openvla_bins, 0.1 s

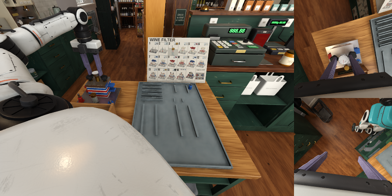R 482 232 -135, 0 75 66, -59 -54 61, 128. L -283 -139 668, 0 75 66, 99 11 -13, 51. Base. Head 54 41. Camera 504, 0 -75 -66

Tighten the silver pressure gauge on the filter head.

128 128 128 128 128 128 255 128 128 128 128 128 128 111 128 128 128 128 128
